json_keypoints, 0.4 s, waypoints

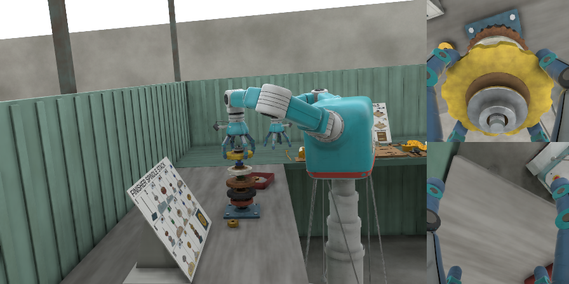R 393 -351 915, 1 0 -100, 1 100 0, 126, tips 0 -73 123, 73 0 123, 0 72 123, -72 0 123. L 342 356 1020, -1 0 -100, 72 -69 -1, 99, tips 0 57 124, 57 0 123, 0 -56 123, -56 0 123. Base. Camera -199 1695 1324, 43 -89 -17, -90 -42 -7
{"right": {"points": [392.5, -351.4, 1034.8, 392.8, -424.3, 914.7, 394.1, -278.2, 914.9], "thumb": [0.0, -73.1, 123.1], "index": [72.7, 0.0, 123.2], "middle": [0.0, 72.4, 123.3], "ring": [-72.4, 0.0, 123.4]}, "left": {"points": [343.2, 356.3, 1140.5, 385.0, 314.8, 1020.1, 298.9, 397.6, 1020.9], "thumb": [0.0, 56.8, 124.3], "index": [56.7, 0.0, 123.4], "middle": [0.0, -56.1, 123.4], "ring": [-55.9, 0.0, 123.1]}, "base": [0.0, 0.0, 0.000]}

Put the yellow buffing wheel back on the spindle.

{"right": {"points": [392.6, -351.6, 1034.7, 392.8, -424.5, 914.6, 394.1, -278.4, 914.8], "thumb": [0.0, -73.0, 123.1], "index": [72.2, 0.0, 123.3], "middle": [0.0, 72.3, 123.4], "ring": [-72.3, 0.0, 123.4]}, "left": {"points": [342.4, 355.8, 1119.9, 378.8, 319.3, 999.6, 303.5, 391.8, 1000.2], "thumb": [0.0, 28.2, 121.8], "index": [8.7, 3.0, 113.4], "middle": [-1.0, -8.1, 113.3], "ring": [-6.9, 3.0, 112.1]}, "base": [0.0, 0.0, 0.001]}
